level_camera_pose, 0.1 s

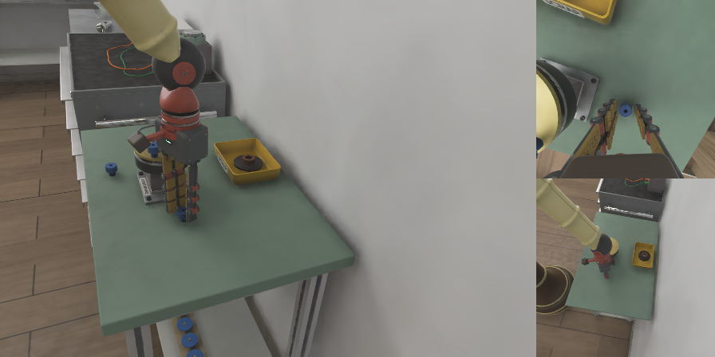R -125 471 615, 0 100 0, 72 1 -69, 35. Camera 507, 5 54 84, 100 -9 0
R469618404500600500572501431035

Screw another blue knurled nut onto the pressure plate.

R469618404500600500572500431000
